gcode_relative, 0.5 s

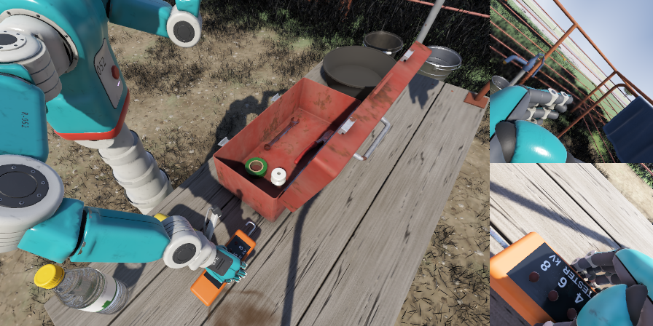R 316 -353 68, 3 37 -93, 75 -62 -23, 45, tips 10 4 82, 14 58 83, 3 58 83, -8 58 80, -18 58 72. L 423 131 536, 78 -61 17, -62 -78 7, 63, tips 10 8 81, 14 -69 82, 3 -70 83, -8 -70 80, -19 -69 68. Camera 356 -503 585, 1 60 -80, 100 -8 -5

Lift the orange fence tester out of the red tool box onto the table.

T1 G91 G1 X-0.9 Y-1.6 Z-40.5 A0.0 B0.0 C0.0 S30.2
T1 M100 (thumb) 1.6 -0.1 0.8
T2 G91 G1 X0.5 Y0.2 Z-0.2
